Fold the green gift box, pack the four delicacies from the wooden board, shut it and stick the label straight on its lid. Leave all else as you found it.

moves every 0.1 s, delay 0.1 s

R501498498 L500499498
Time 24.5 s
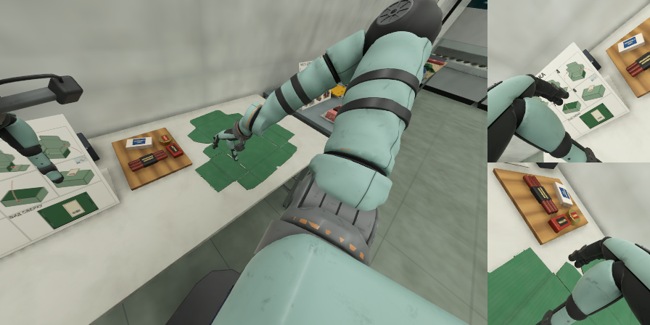C547 R495604355500600500418500558080t513490603i518589604m503590605e562506327 L428555290500600500582500442081t513510603i518411604m503410605e411504211 E445542

E509500
E532501
R500498499 E565501
E598502
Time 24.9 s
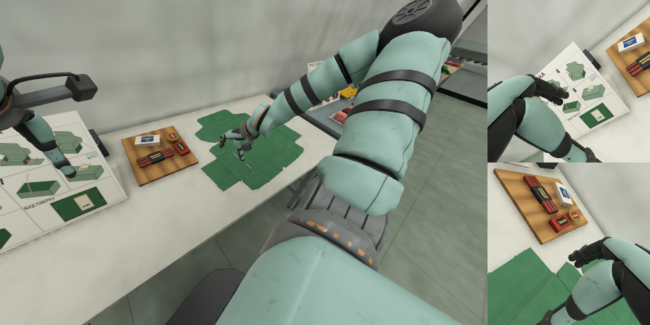C548 R504603355500600500423500563080t513490603i518589604m503590605e569506322 L432554296500600500577500436081t513510603i518411604m503410605e410504217 E449542

E623502
E634502
L500498498 E631502
E614502
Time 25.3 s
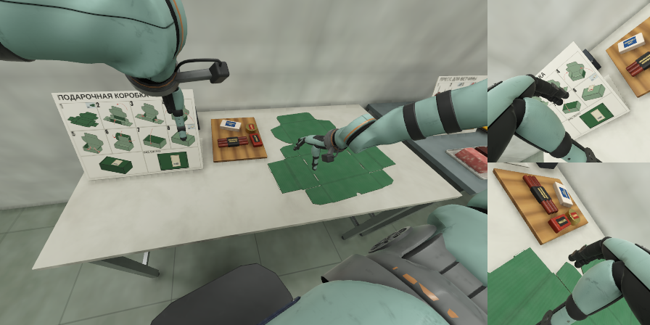C551 R567602336500600500464500593080t513490603i518589604m503590605e607504275 L475553320500600500536500407081t513510603i518411604m503410605e417502263 E479543

E584501
hold
hold
hold
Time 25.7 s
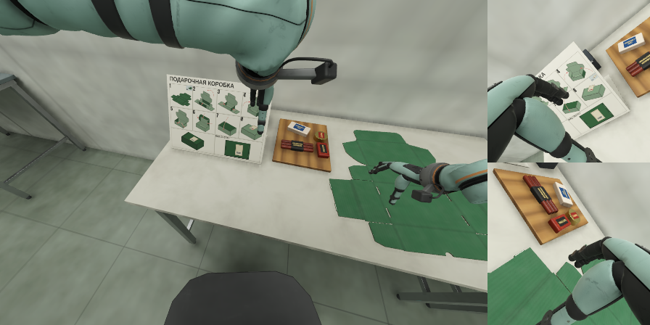C552 R601602307500600500498500600080t513490603i518589604m503590605e618504235 L509553323500600500502500400081t513510603i518411604m503410605e435502289 E499543

hold
hold
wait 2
B500499500
B499495499
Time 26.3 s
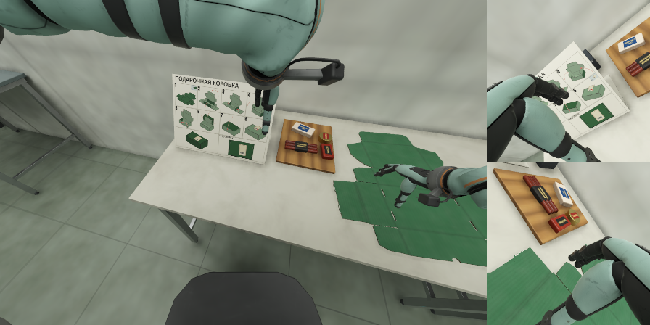C552 R602602305500600500499500600080t513490603i518589604m503590605e618504234 L510553323500600500500500400081t513510603i518411604m503410605e435502290 E500543

B498488498
B498480497
B497473497
B495466496
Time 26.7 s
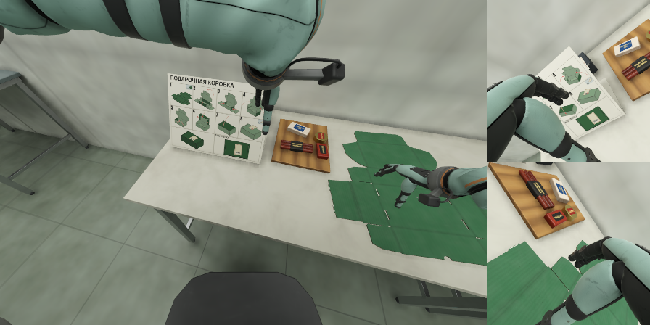C552 R603601305500600500500500600080t513490603i518589604m503590605e618504234 L511553322500600500500500400081t513510603i518411604m503410605e436502290 E500543

B494459494
B494453493
B493448493
B492443492
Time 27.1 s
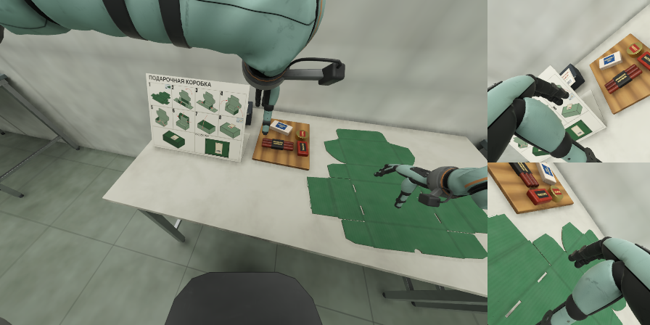C552 R602602305500600500499500600080t513490603i518589604m503590605e615504234 L510553322500600500500500400081t513510603i518411604m503410605e433502290 E500543

B492439492
B491436491
B491433491
B491431490
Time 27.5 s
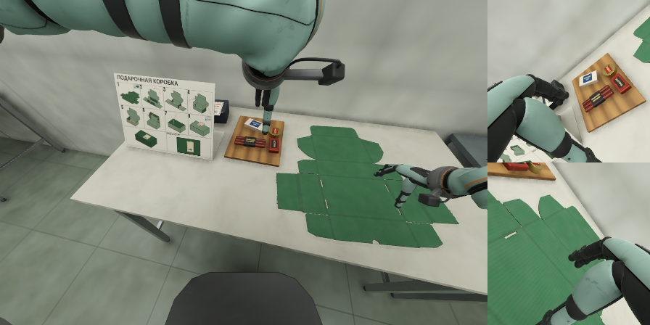C552 R602602305500600500499500600080t513490603i518589604m503590605e614504235 L510553322500600500500500400081t513510603i518411604m503410605e432502290 E500543

B490430490
B490430490
B491431491
B491432491
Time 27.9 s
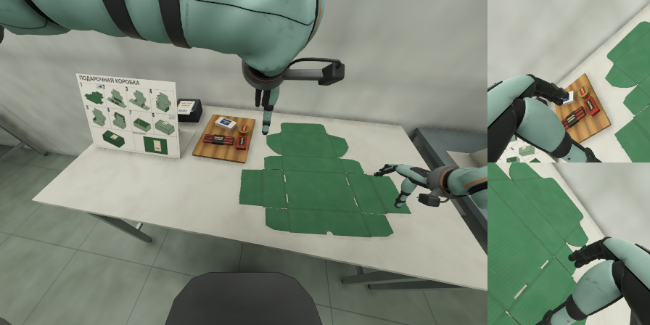C552 R602602305500600500499500600080t513490603i518589604m503590605e613504235 L510553322500600500500500400081t513510603i518411604m503410605e431502290 E500543

B491434491
B491438491
B492442492
B493447493
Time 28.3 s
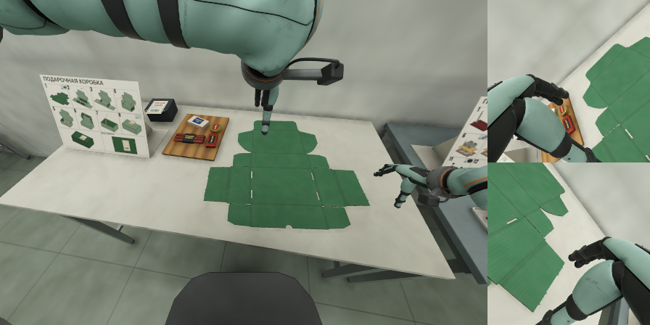C552 R602602305500600500499500600080t513490603i518589604m503590605e614504235 L510553322500600500500500400081t513510603i518411604m503410605e431502290 E500543

B493452493
B494458494
B495464495
B496471496
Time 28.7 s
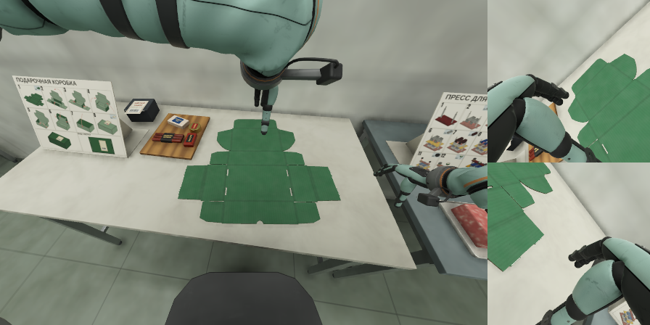C552 R601602305500600500499500600080t513490603i518589604m503590605e615504235 L510553323500600500500500400081t513510603i518411604m503410605e432502290 E500543

B497478497
B499486498
B499493499
hold
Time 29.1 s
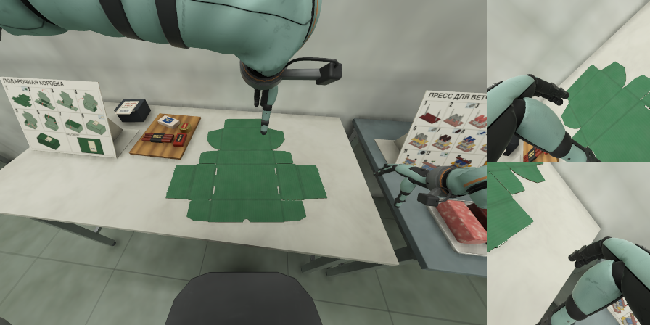C552 R601602306500600500499500600080t513490603i518589604m503590605e616504234 L509553323500600500500500400081t513510603i518411604m503410605e433502290 E500543

hold
hold
hold
hold
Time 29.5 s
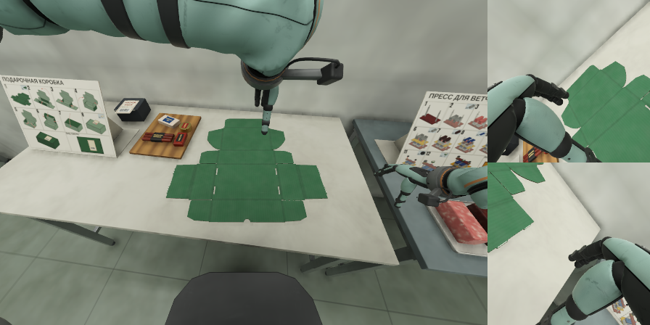C552 R602602305500600500499500600080t513490603i518589604m503590605e618504234 L510553323500600500500500400081t513510603i518411604m503410605e436502290 E500543

hold
hold
hold
hold
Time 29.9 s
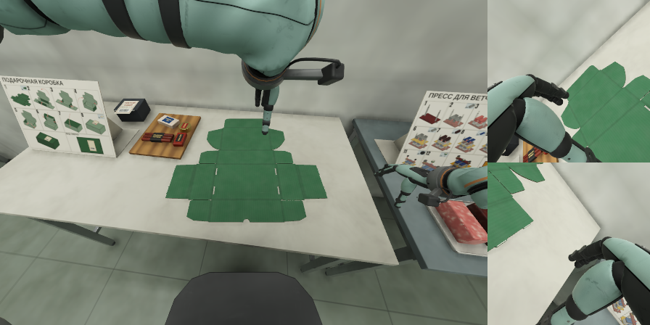C552 R602602305500600500499500600080t513490603i518589604m503590605e617504234 L510553323500600500500500400081t513510603i518411604m503410605e435502290 E500543

R500498501501501500500
R502498507503502499500
R503498513505503499500e514518498
R504497519507505498500e519527497
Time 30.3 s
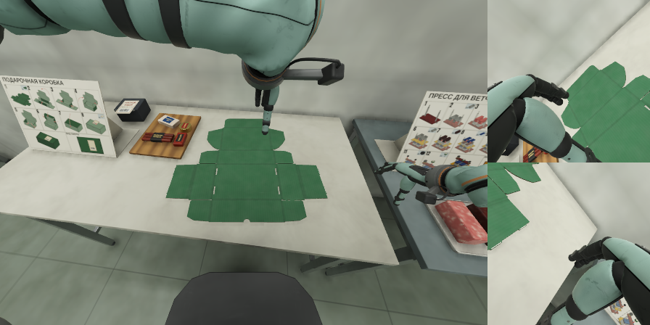C552 R603602308501600503501497600080t513490603i518589604m503590605e619506234 L510553323500600500500500400081t513510603i518411604m503410605e436502290 E500543

R504497524508507498500e522536499
R502497528508508498500e524545501
R500497530507509499500
R497499531505510500500e519563512
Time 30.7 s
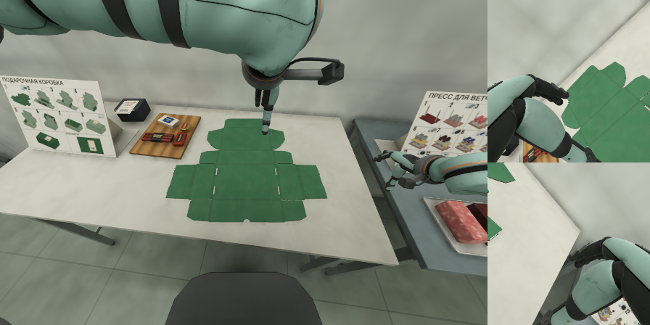C552 R604601320504599513512487598080t513490603i518589604m503590605e628520233 L510553323500600500500500400081t513510603i518411604m503410605e435502290 E500543

R492500531503510500500e514568517
R484501529500508501500e505569525
R476502527498506502500e495571532
R468502524495503502500e485569538
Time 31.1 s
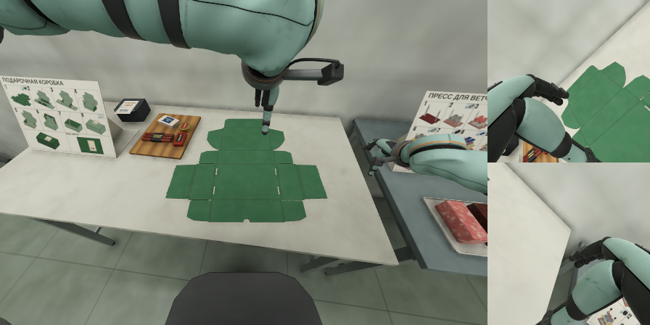C552 R600602333504599514525486596080t513490603i518589604m503590605e633547241 L510553322500600500500500400081t513510603i518411604m503410605e435502290 E500543

R461500520492500501500e475562542
R456499516491497501500e467554544
R453497513491493501500e461546543
R452495510491491500500e457538540
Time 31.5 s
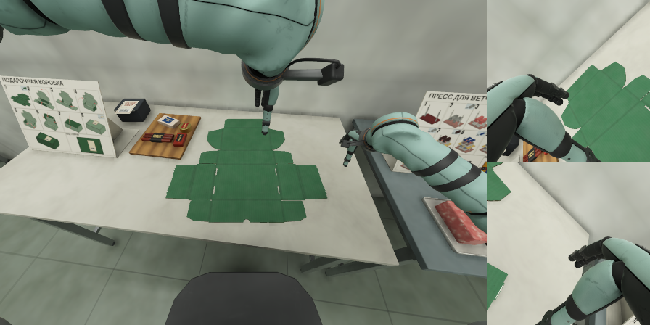C552 R583603342501600502524498597080t513490603i518589604m503590605e623574258 L510553322500600500500500400081t513510603i518411604m503410605e435502290 E500543

R454492507492489499500e457528536
R459491504494489498500e459520530
R465491502495490498500e464515525
R472491501497491498500e471509519
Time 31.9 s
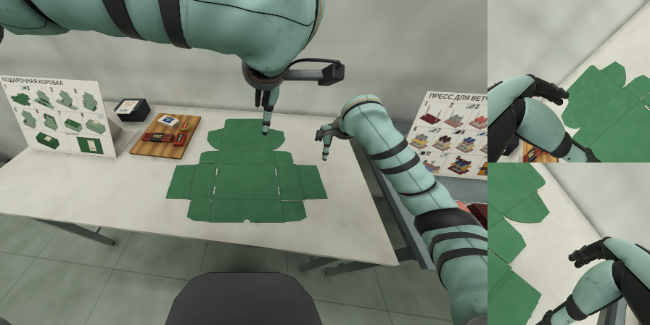C552 R564600344503600491508509599080t513490603i518589604m503590605e606587273 L510553322500600500500500400081t513510603i518411604m503410605e436502290 E500543

R481494500498494498500e480506512
R491495499499497499500e489503506
R497497499
hold
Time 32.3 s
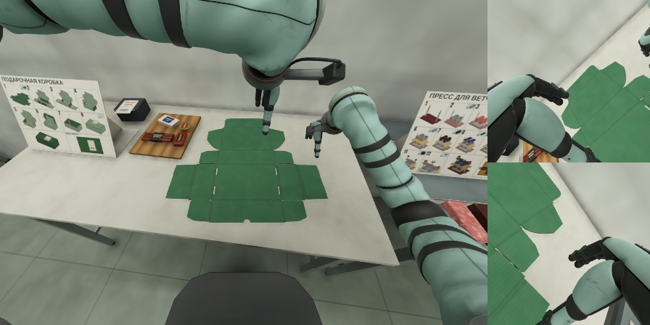C552 R558598345505599488501512599080t513490603i518589604m503590605e597590279 L510553322500600500500500400081t513510603i518411604m503410605e436502290 E500543

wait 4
R499497498
R499496497
hold
hold
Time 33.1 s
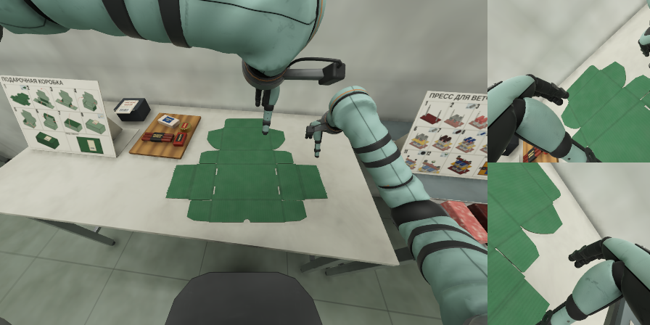C552 R557598344505599488501512599080t513490603i518589604m503590605e597590279 L510553322500600500500500400081t513510603i518411604m503410605e436502290 E500543

hold
L499499499
L498502501499501500500
L495506504498503499500e492517510
L491510508497505498500e486530516
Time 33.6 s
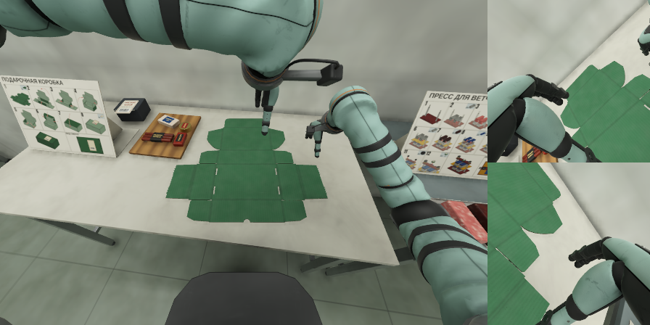C552 R557598344505599488501512599080t513490603i518589604m503590605e597590279 L510554323500600499499499400081t513510603i518411604m503410605e436502290 E500543

L485515513497506498500e479538517
L480520518497506497500e475547517
L473524521497506497500e471555514
L465528523497504498500e467561509
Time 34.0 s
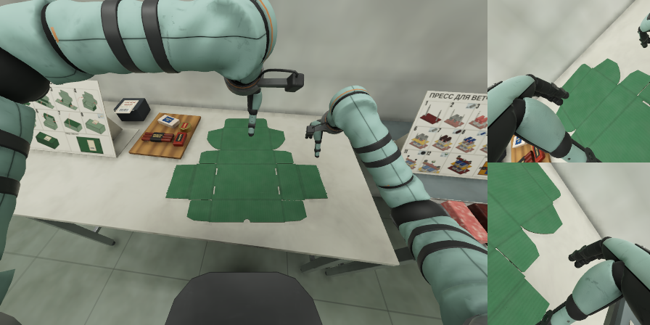C552 R557598344505599488501512599080t513490603i518589604m503590605e597590279 L503561329503600494490494401081t513510603i518411604m503410605e427518297 E500543

L456531524498502498500e466565502
L449535524499499499500e464565494
R499498499 L441538522499497501500e465561486
L437540517499496503500e468557480
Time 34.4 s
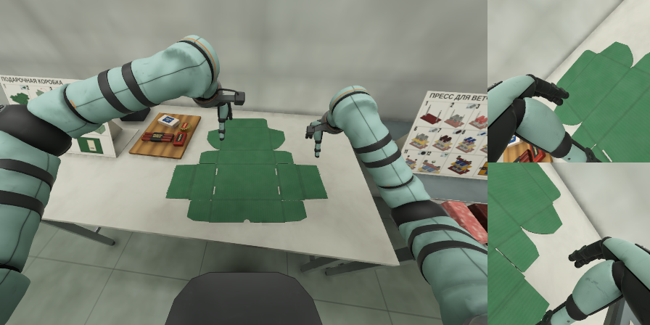C552 R558598344505599488501512599080t513490603i518589604m503590605e597590279 L483576340505599490488491401081t513510603i518411604m503410605e412545297 E500543

L437538511499495505500e471550476
L441535505499494506500e476541476
L449530501499494507500e481532478
L461522498499496506500e487523482
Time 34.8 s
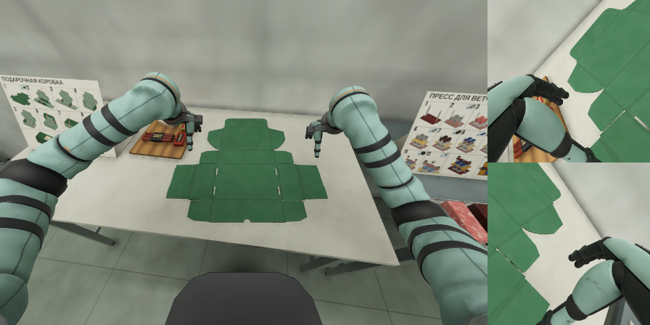C552 R558598344505599488501512599080t513490603i518589604m503590605e597590279 L457592345499599489497489401081t513510603i518411604m503410605e398566287 E500543

L474514497499497504500e492514487
L488506498
hold
L501499499
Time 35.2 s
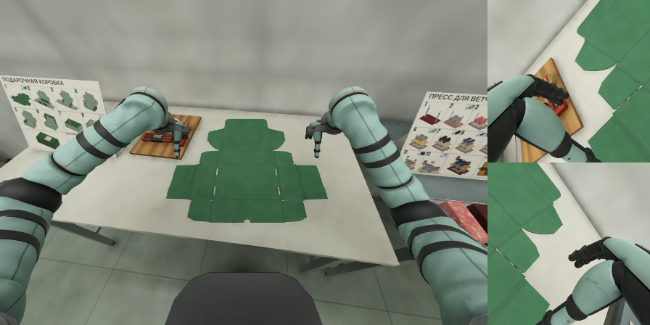C552 R558598345505599488501512599080t513490603i518589604m503590605e597590279 L447598345495599488501488401081t513510603i518411604m503410605e394573282 E500543

hold
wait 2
L500498498
L500497497
hold
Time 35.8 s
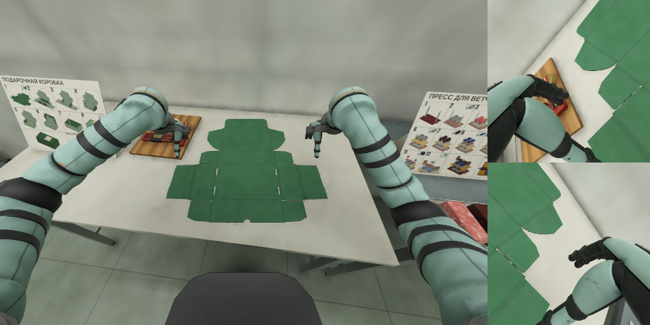C552 R558598345505599488501512599080t513490603i518589604m503590605e597590279 L447598345495599487501487401081t513510603i518411604m503410605e394573281 E500543

L501497499
hold
hold
R500521498 L499522498
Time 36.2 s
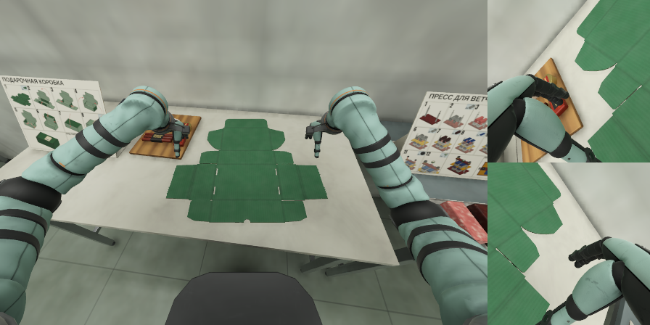C552 R558598345505599488501512599080t513490603i518589604m503590605e597590279 L447598345495599487501487401081t513510603i518411604m503410605e394573282 E500543

R500544498 L499544498501501501500
R500549499 L500549499
R500543499 L500543499
R500525499 L500526499
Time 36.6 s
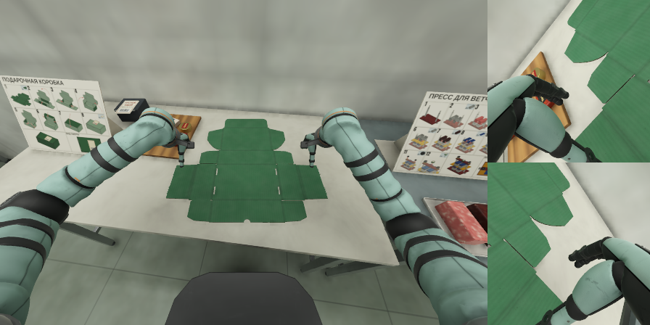C552 R558613345505599488501512599080t513490603i518589604m503590605e596598273 L447613345494599488500488401081t513510603i518411604m503410605e394581278 E500543

R500508498
hold
L500498498
R500501500t500502501i500498501m500497500 L500501500t500498501i500502501m500503500
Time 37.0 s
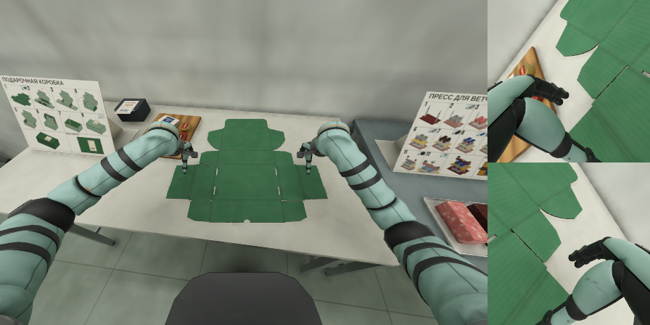C552 R558620344505599488501512599080t513490603i518589604m503590605e596601270 L447620345494599488500488401081t513510603i518411604m503410605e395585276 E500543

R500516503t500505501i500495501m500495500 L500516510t500492501i500508501m500508500
R501529506m500495500 L500530517t500489501i500511501m500512500
R501525504t500506500i500495500m500495500 L501526512t500487500i500512500m500512500
R500513499t500505501i500498501m500499500 L501514503t500489500i500511500m500512500
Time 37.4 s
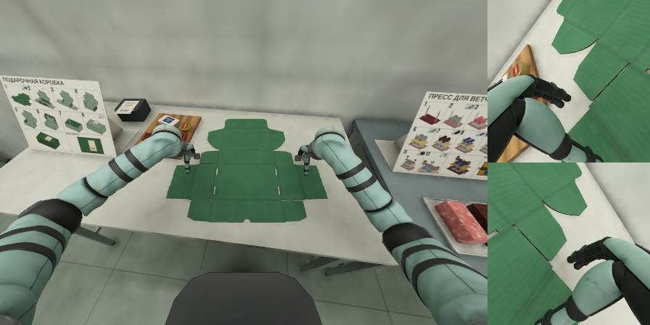C552 R558625346505599488501512599080t513493604i518585605m503586605e595602269 L447625348494599488500488401076t513505604i518417606m503416605e398588277 E500543

R500506496t500518501i500489501m500494500 L500507497t500495500i500501500m500504500
R500503494t500504501i500497500m500498500 L500504494t500488500i500507500m500505500
R500502493t500515500i500491500m500494500 L500502493t500497500i500502500m500502500
R500500493t500492499i500505499m500501500 L499501493t500497500i500504500m500505500
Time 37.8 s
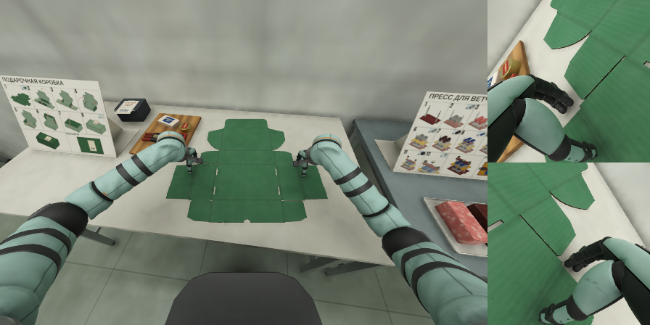C552 R558632345505599488501512599060t513506606i518576607m504580605e595604267 L447632349494599488500488401052t513492605i518427606m504428605e399590276 E500543

Rm500501500 L499501495t500495500i500503500m500502500
Ri500505499 Lt501479497i500514499m500506499
Ri500504499 Lt503467490i499524496m500511497
R500499499 Lt500507500i500501500m499500500
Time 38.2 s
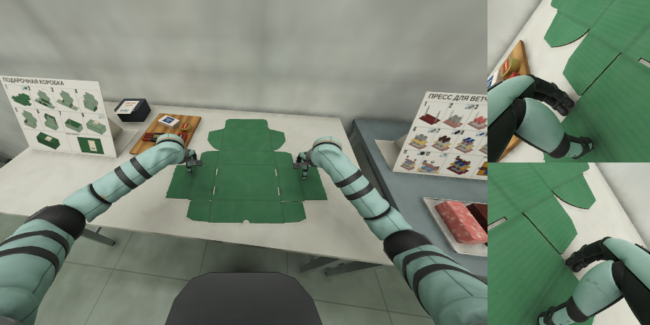C552 R558632344505599488501512599068t513500605i518580606m504581605e595604266 L447633347494599489500489401038t513483604i518432605m504432605e398590275 E500543

R500499499 Li500491501m500496501
Ri500499500 Li501486502
Lt499509501i501489501
Li501491500
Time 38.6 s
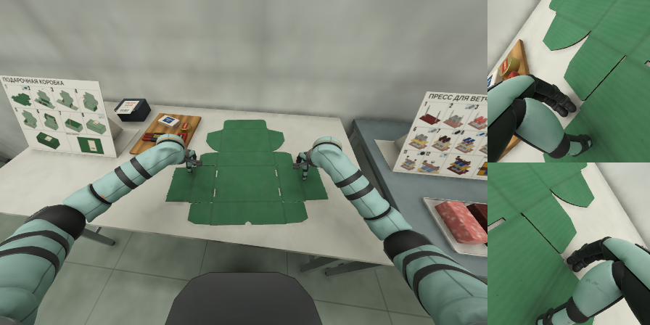C552 R558632344505599488501512599071t513498605i518582605m504581605e595604266 L447633347494599489500489401039t513486604i517437605m503433605e398590275 E500543

Li501492500 B499500499
B491503496
Li500493500 B477508491
B467512487
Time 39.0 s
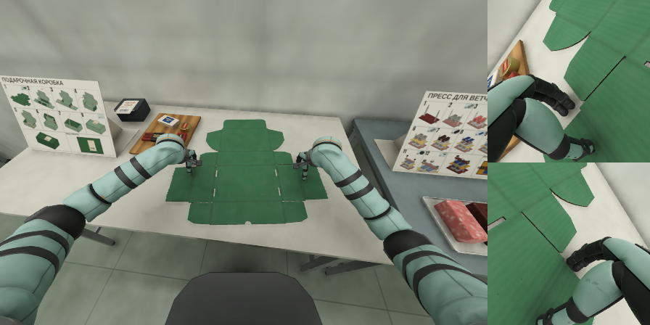C552 R557632344505599488501512599071t513498605i518582605m504582605e595604265 L447633347494599489500489401044t513489605i517432605m504432605e397590273 E500543

Ri500498501 Li501501500 B465513487
Ri500498501m500497501 Li501505501 B474510490
Rm500499500 Li500506501 B488504496
Li500505500
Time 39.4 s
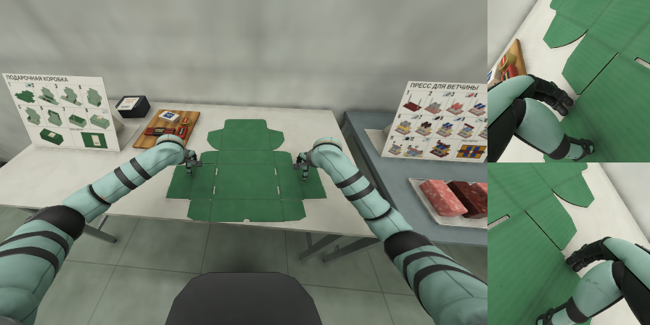C551 R558632345506599489501511599070t513498605i518581605m504581605e596605268 L447632348494599489500489401047t513489605i518427605m504432605e398591277 E500543

Li500504500 B501500500
Li500502500 B499501499
Ri500504499 L500500497m500495502 B497501498
Ri499505499 Li500499500m500494502 B496501498
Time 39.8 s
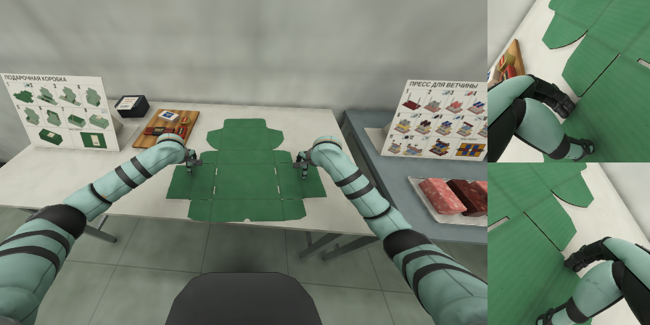C552 R557632344505599489500511599068t513498605i518577606m504580605e595604266 L447633348494599489500489401041t513489605i518434605m504436604e398590275 E500543

Ri499502499 Lm500496502 B496502499
B495502498
Ri499499500 B494502498
Ri500498500 B493502498
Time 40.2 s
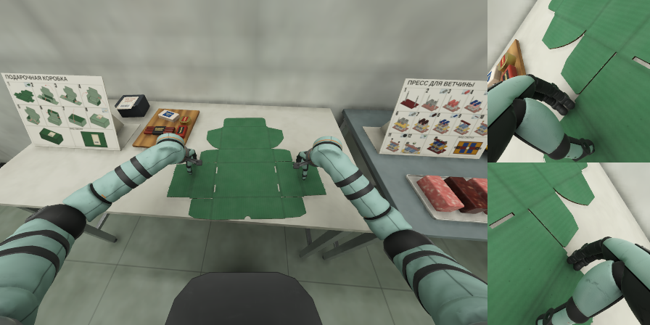C552 R558632344505599489501511599073t513498605i518583605m504583604e595604266 L447632348494599489500489401045t513489605i518432605m503431605e398590275 E500543

Ri500498501m500496501 B492503497
Ri500498501 Li500502500m500501501 B492503497
Ri500498501m500495502 B492503497
Ri500497501 B492503497
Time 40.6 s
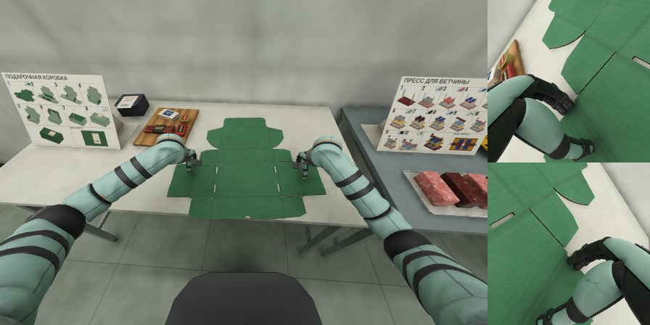C552 R558632344505599489501511599072t513498605i517583605m504583605e595604266 L447632348494599489500489401046t513489605i518431605m503430605e398590275 E500543

Rm499495501 Lm500502502 B491503496
Ri500499500 Li500503500 B490503496
Rm499493501 Lm500502501 B490504496
Lm500502501 B490504496
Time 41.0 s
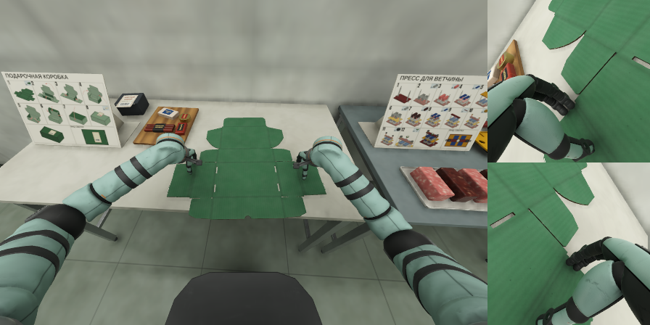C552 R558632344505599489501511599071t513498605i517580606m503582605e595604266 L447632348494599489500489401045t513489605i518432605m503431606e398590275 E500543

Ri501500500 B490503496
B490503496
Rm500495500 Li501501500 B490504496
Ri500501500 B490504496
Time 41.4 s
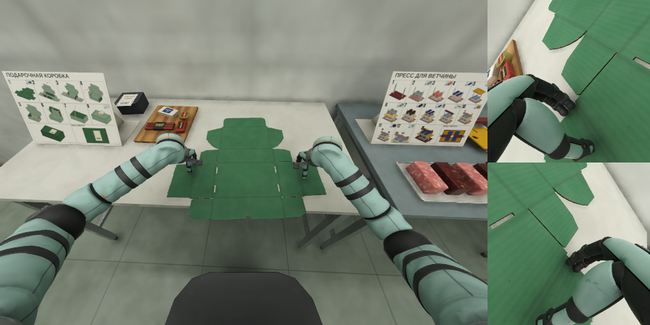C552 R558632344505599489501511599070t513498605i518580606m503581606e595604266 L447632348494599489500489401044t513489605i518433605m503432606e398590275 E500543

Rm501496500 Lm500501500 B490503496
Ri500499500 B490503497
Rm501499500 B491504497
Ri500497500 B491504496
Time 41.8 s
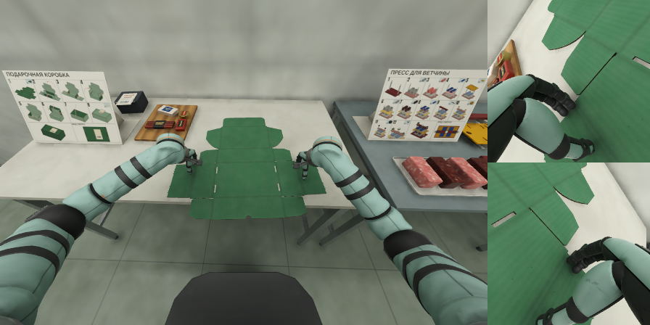C552 R558632344505599489501511599070t513498605i518583605m503578605e595604266 L447632348494599489500489401044t513489605i518433605m503432605e398590275 E500543

Ri499497500m501500500 B491503496
Li499500500 B492503497
Ri499496501m500501501 B493503497
B493502497
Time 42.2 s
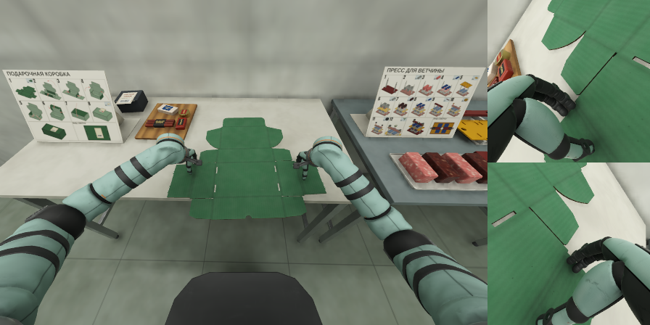C552 R558632344505599489501511599070t513498605i518582605m504579605e595604266 L447632348494599489500489401044t513489605i518433605m503432605e398590275 E500543

Rm500500501 B493502498
Ri500501500 B494502498
B495502498
Rm500496501 Li500500499m501502501 B495502498
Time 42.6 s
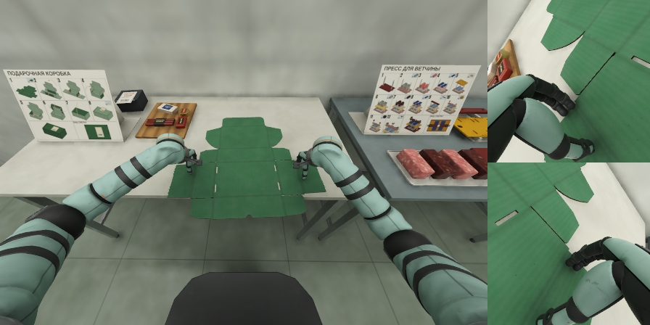C552 R558632344505599489501511599070t513498605i517579606m504583605e595604266 L447632348494599489500489401044t513489605i518433605m503432605e398590275 E500543

B496501498
B497501499
Rm500495500
Rm500494500 Li500500501 B499500499
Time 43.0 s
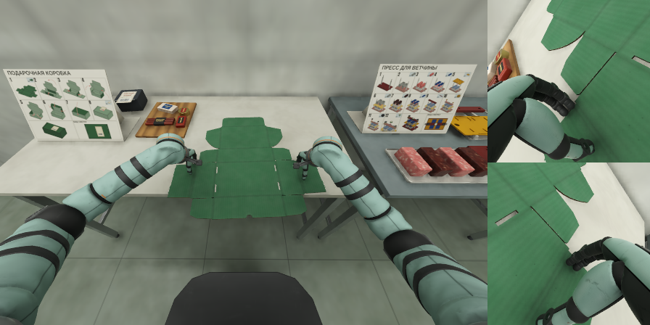C552 R558632344505599489501511599071t513498605i517580606m504583605e595604266 L447632348494599489500489401044t513489605i518433605m504432605e398590275 E500543

hold
Rm500495500
hold
Ri501500500
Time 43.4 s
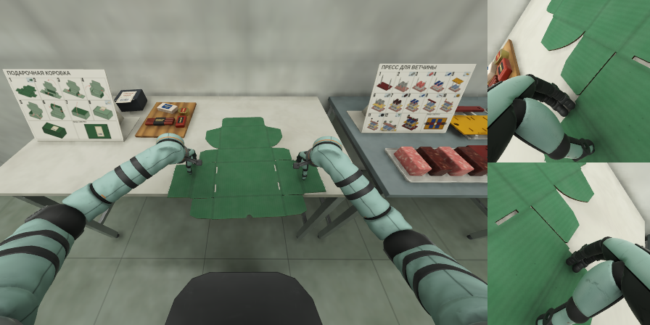C552 R558632344505599489501511599069t513498605i517581605m504579605e595604266 L447632348494599489500489401044t513489605i518432605m504433605e398590275 E500543

Rm500501500 Lm500501500
Rm500503500
Ri500499500m500504500
hold
Rm500503500
Ri500498500
R500497500500500500500m500503501 L500497500500500500500
R500490500m500504501 L500490500m501500501
